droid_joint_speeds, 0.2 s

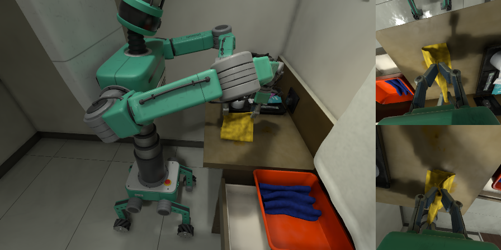R joints 113 0 60 72 -53 -74 -119, 525 12 893, -9 0 -100, -1 -100 0, 7. L joints 101 15 86 112 -89 -86 97, 401 16 899, 14 0 -99, 1 100 0, 4. Torso joints 220. Base. Camera 287 -686 1400, -7 76 -64, 100 8 -1

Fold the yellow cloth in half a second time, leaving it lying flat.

[0.17, -0.18, 0.16, -0.33, 0.18, -0.33, -0.06, 0.95, 0.23, 0.21, 0.24, 0.06, 0.32, -0.21, -0.14, 1.00, 0.002, 0.000, 0.000, 0.00]
